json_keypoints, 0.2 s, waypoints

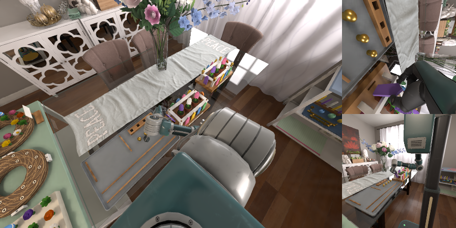R 351 -278 133, -23 -68 -69, 97 -12 -21, 17, tips 16 24 125, 15 68 125, 7 45 63, -10 42 56, -22 41 51. Base. Head -46 60. Camera 97 -51 755, 34 -36 -87, -72 -69 0
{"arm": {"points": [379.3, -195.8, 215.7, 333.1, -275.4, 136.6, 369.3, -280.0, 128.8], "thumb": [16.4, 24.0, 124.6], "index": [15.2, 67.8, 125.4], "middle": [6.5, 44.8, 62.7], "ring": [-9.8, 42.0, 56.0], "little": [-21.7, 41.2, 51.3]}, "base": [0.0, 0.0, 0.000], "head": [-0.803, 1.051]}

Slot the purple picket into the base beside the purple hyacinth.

{"arm": {"points": [377.5, -196.8, 208.4, 340.1, -279.0, 128.6, 361.4, -281.4, 124.1], "thumb": [17.4, 37.8, 121.5], "index": [16.9, 54.8, 122.2], "middle": [6.6, 44.8, 62.6], "ring": [-9.9, 42.1, 55.6], "little": [-21.4, 41.2, 51.3]}}
